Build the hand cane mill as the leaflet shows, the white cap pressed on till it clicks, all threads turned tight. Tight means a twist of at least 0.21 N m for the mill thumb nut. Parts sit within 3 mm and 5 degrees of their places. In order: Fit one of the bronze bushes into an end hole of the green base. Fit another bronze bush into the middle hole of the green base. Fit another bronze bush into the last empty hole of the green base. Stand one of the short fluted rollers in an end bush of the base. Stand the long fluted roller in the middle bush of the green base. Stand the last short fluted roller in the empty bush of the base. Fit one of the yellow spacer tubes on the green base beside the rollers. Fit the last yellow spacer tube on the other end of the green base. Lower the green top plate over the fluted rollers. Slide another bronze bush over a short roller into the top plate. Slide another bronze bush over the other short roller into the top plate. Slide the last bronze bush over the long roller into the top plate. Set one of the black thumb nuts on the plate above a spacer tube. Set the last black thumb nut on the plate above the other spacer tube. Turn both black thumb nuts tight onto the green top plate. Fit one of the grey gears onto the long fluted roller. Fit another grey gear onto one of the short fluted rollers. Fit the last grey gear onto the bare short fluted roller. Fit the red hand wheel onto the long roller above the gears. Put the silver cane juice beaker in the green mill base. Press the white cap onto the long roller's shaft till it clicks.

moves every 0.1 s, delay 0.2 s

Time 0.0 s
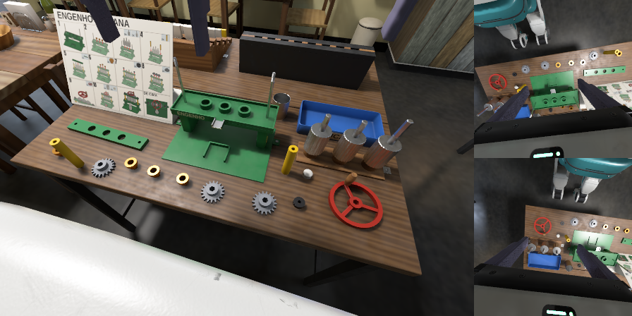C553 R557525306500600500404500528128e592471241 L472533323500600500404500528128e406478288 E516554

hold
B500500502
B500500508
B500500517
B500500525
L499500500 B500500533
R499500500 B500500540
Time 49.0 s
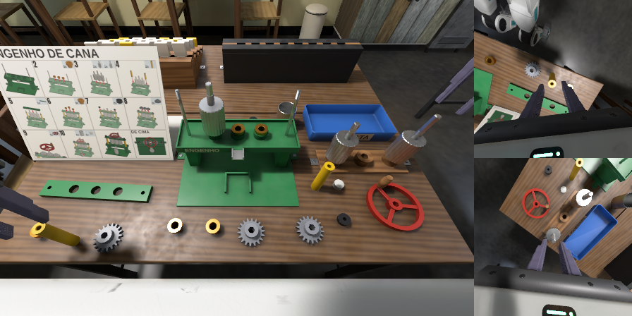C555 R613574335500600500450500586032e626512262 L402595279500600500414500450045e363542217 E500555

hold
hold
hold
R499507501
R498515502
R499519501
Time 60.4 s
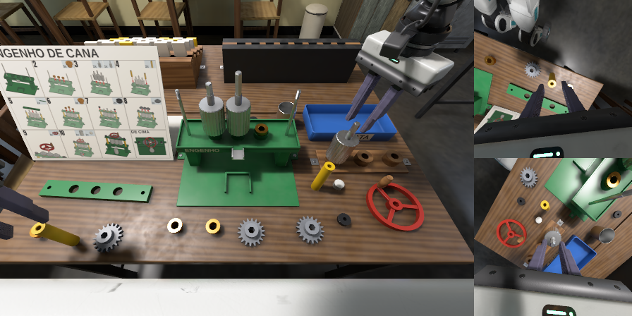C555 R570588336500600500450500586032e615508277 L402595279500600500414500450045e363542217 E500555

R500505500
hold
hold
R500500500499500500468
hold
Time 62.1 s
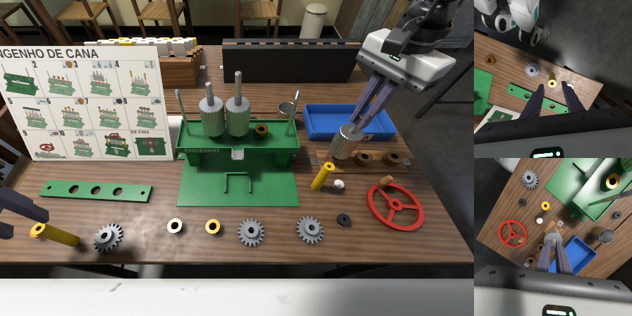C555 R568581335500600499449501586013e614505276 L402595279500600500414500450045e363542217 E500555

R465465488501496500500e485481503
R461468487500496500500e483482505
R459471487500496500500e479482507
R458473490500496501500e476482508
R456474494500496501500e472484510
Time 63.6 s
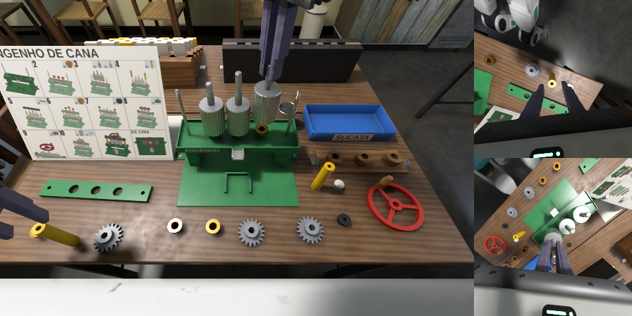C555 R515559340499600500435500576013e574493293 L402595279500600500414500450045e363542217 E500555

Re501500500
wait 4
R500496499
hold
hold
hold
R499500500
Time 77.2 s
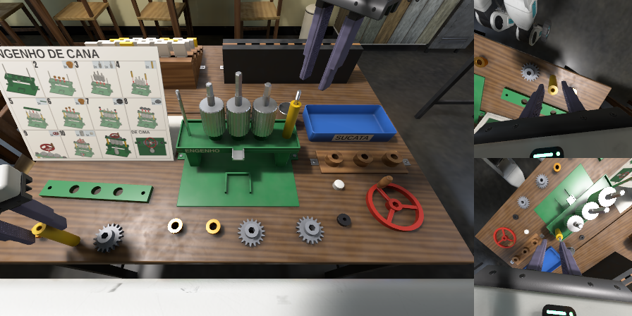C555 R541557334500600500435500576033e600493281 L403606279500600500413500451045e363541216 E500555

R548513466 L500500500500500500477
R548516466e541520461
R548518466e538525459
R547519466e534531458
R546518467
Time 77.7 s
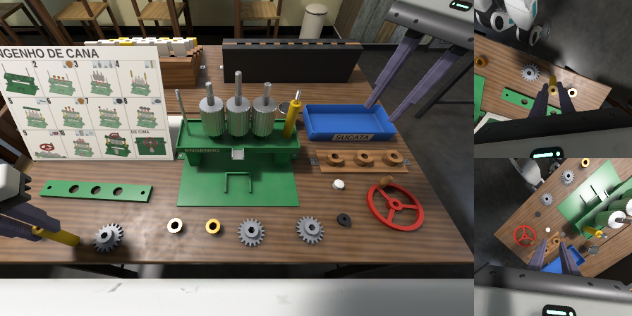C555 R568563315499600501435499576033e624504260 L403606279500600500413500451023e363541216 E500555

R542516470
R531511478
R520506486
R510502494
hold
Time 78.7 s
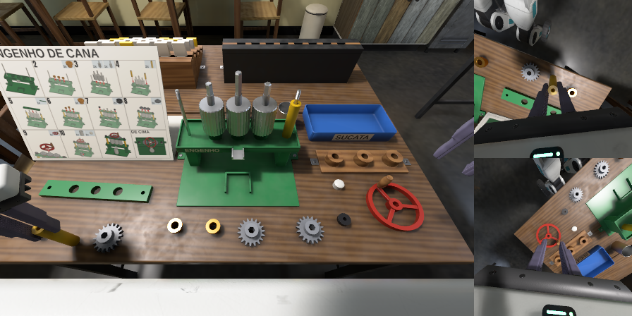C555 R591571299500600500435500576033e636521241 L403606279500600500413500451023e363541216 E500555

L511467510
L518456517
L524452523
L528453526
L530454529e509458549
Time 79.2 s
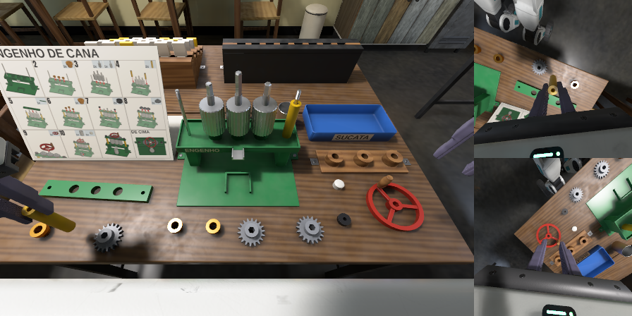C555 R591571299500600500435500576033e636521241 L411586286500600500413500451023e362532231 E500555

L532456530e515456546
L533458531e520459543
L534460532e525462541
L535461533e530464538
L536462534e534467536
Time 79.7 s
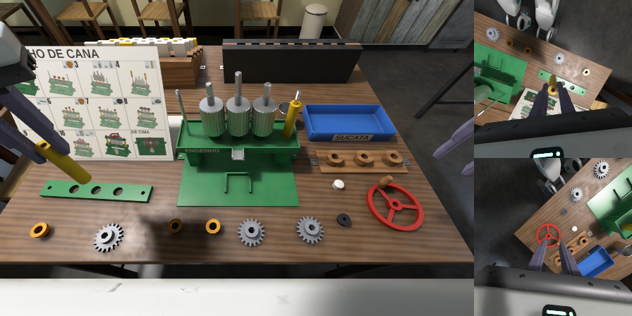C555 R591571299500600500435500576033e636521241 L429562303500600500413499450023e371509257 E500555

L537464535e537470533
L537467536
L539470537
L540474538
L539481538501499500500
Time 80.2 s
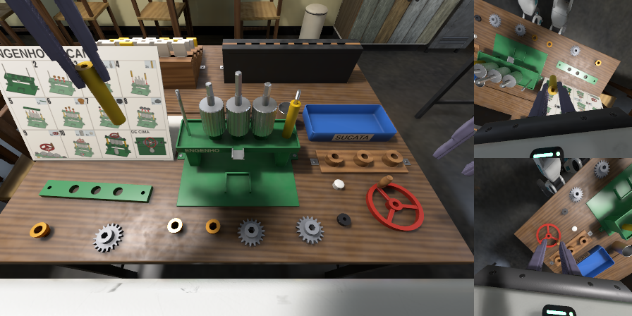C555 R591571299500600500435500576033e636521241 L450543323500600499413500450023e394493277 E500555

L537489536
L528503528e535499517
L519514520e520503511
L509516511e507505507
L502512504
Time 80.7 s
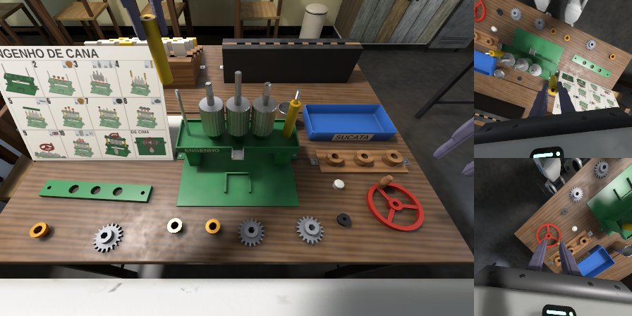C555 R591571299500600500435500576033e635521241 L467540340500600500414499450023e416491289 E500555

L499506500
hold
hold
L499503500
L499506500500501500500
L499507500
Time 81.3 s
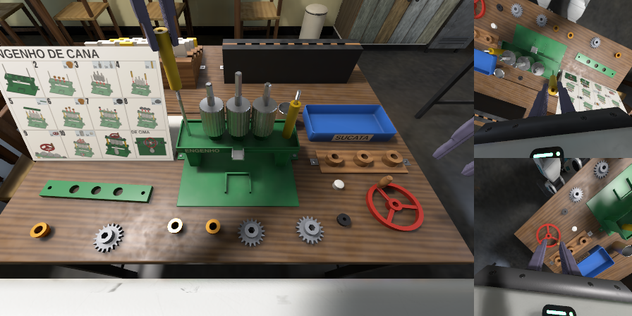C555 R591571299500600500435500576033e635521241 L468544341500600500414500450023e415492289 E500555

L500507500
L500507500
L500507500
L500505500
hold
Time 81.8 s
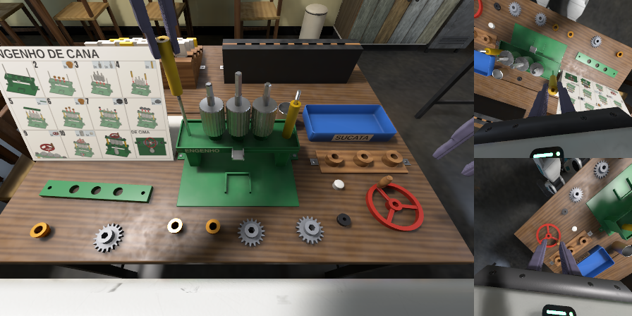C555 R591571299500600500435500576033e636521241 L468548341500600500413500451023e414494290 E500555

hold
hold
L500510500
L500522500
L500531500e494510503
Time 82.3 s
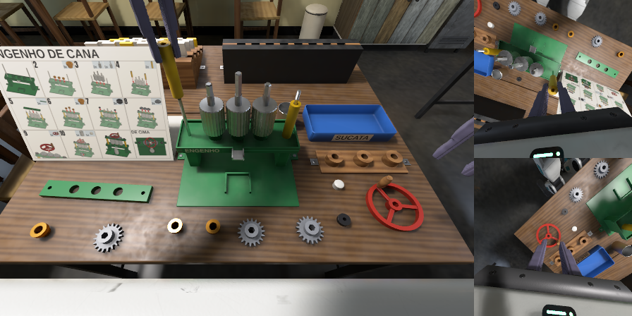C555 R591571299500600500435500576033e635521241 L468550341500600500413500451023e413495290 E500555

L500536500e494512504
L500539500e494514505
L500539500e495515505
L500535500e496515505
L500529500e498511504
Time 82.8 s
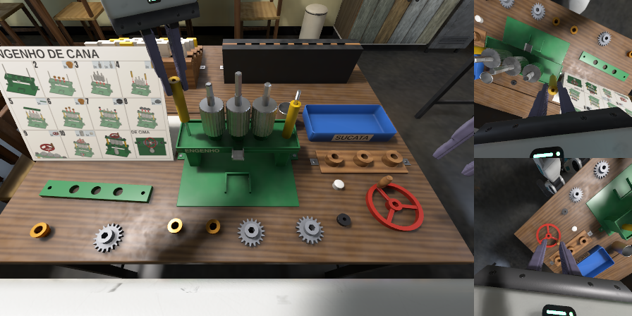C555 R591571299500600500435500576033e636521241 L468571341500600500413500450023e410502293 E500555

L500521500
L500513500
L500506500
hold
hold
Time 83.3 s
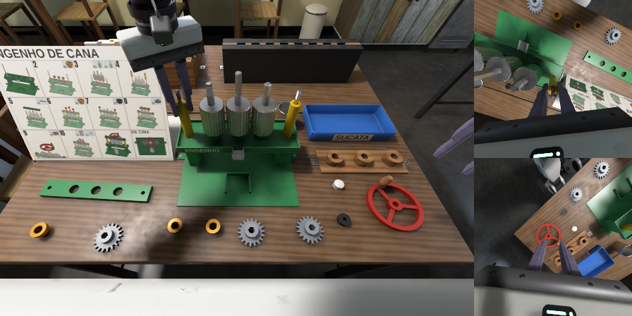C554 R591571299500600500435500576033e636521241 L468581341500600500413500450023e409506294 E500555

L500501500500500500510
hold
hold
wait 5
L500490500
L500479500
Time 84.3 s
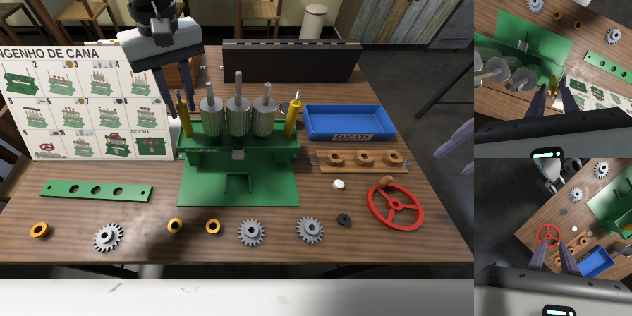C555 R591571299500600500435500576033e635521241 L468581341500600500413500450033e409506294 E500555

L500467500
L499459499499499500536
L493461497500494500500e500481491
L485472493500488500500
L470489485500482500500
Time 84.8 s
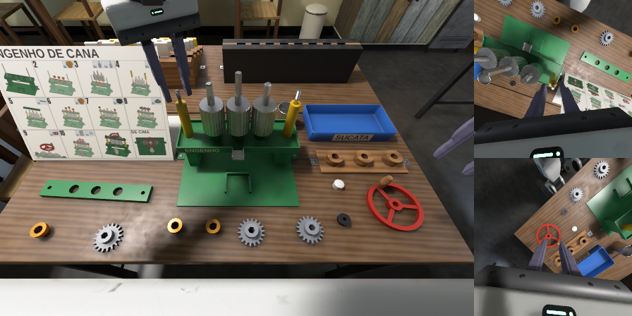C555 R591571299500600500435500576033e635521241 L467565340500600500414500449033e409499291 E500555

L456505479500478500500
L449518477499478500500
L449527477499480500500e457513471
L452534477499481500500
L454536478500482500500
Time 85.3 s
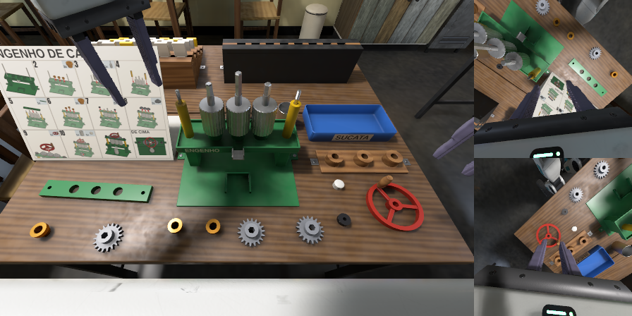C554 R591571299500600500435500576033e636521241 L446566331500600500438500421069e389501278 E500555

L456539479500484501500
L458542480499485501500
L460545481499485500500
L462547482499484500500e480524471
L466547484500485501500e485525475
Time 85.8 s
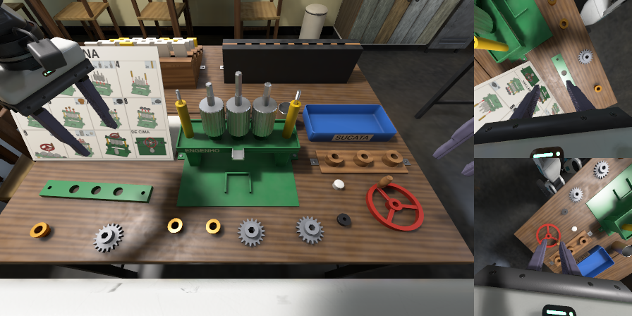C555 R591571299500600500435500576033e635521241 L421588319500600500467500406069e371516260 E500555

L472545487500486501500e488525479
L479540490500489500500
L486533494500492500500
L494523497
L499514500
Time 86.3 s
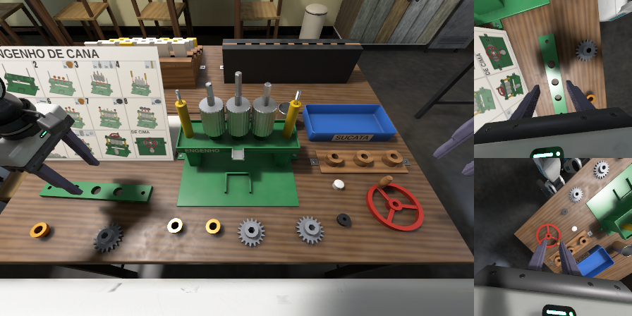C555 R591571299500600500435500576033e636521241 L406612311501600500492500400069e365527250 E500555

L500506500
hold
L500500500
hold
L500502500
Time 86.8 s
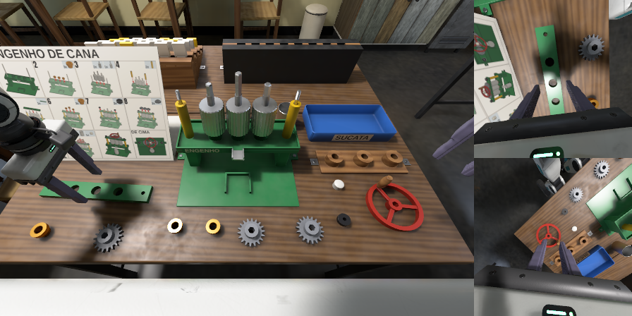C555 R591571299500600500435500576033e636521241 L405618311500600500494500400069e365528251 E500555

L501509500
L502517500500500501500
L501518500
L500514500
L500507500
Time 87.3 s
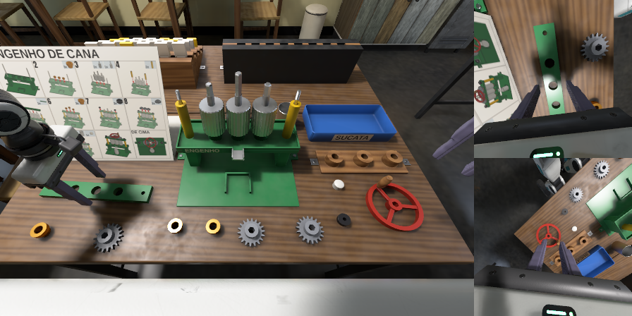C555 R591571299500600500435500576033e636521241 L405624311499600500494500400069e366529253 E500555

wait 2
L500500500500500500460
L500500500500500500460
L500500500500500500460
hold
L500500500500500500460
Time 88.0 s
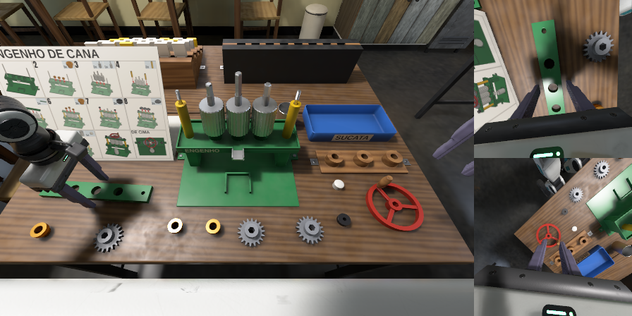C555 R591571299500600500435500576033e636521241 L405626311499600500494500400066e366529254 E500555

L500500500500500500490
L500500500500500500490
L500500500500500500490
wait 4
L502491501
L505481502
L514465505501499500500
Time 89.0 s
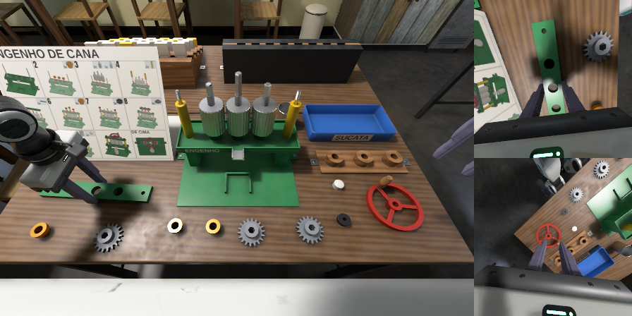C555 R591571299500600500435500576033e636521241 L406624311499600499494499400046e366529253 E500555

L523452506
L531447509500499500500
L535449511
L538451512
L541452512
